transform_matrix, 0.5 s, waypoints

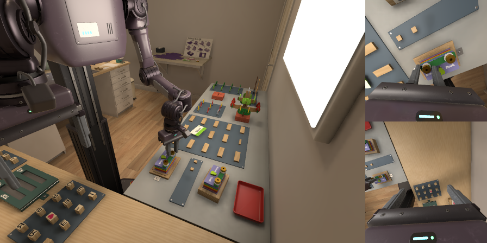R 399 -321 365, 0 0 -100, 0 -100 0, 110. L 368 92 62, 1 0 -100, -35 -94 0, 30. Base. Camera 715 -398 595, -44 73 -53, 84 54 3
right matrix: 1.000 0.000 -0.002 0.399 0.000 -1.000 0.002 -0.321 -0.002 -0.002 -1.000 0.365; gripper: 0.110
left matrix: 0.937 -0.349 0.008 0.368 -0.349 -0.937 0.002 0.092 0.007 -0.004 -1.000 0.062; gripper: 0.030
base: 0.000 0.000 0.000

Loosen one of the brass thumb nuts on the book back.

right matrix: 1.000 0.000 -0.001 0.398 0.000 -1.000 0.001 -0.321 -0.001 -0.001 -1.000 0.365
left matrix: 0.545 -0.838 0.004 0.368 -0.838 -0.545 0.001 0.091 0.001 -0.004 -1.000 0.062; gripper: 0.013
